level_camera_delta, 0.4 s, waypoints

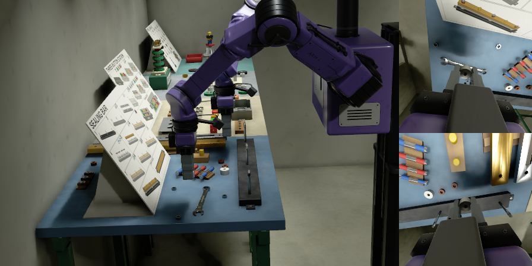R 53 557 1701, 0 100 0, 5 0 100, 25. L -66 565 1385, -1 100 1, 5 -1 100, 27. Base. Camera 655, -2 31 95, 100 6 0

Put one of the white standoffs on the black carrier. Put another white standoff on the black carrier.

R555454392500500500497 L662447491500500499495 B500500500
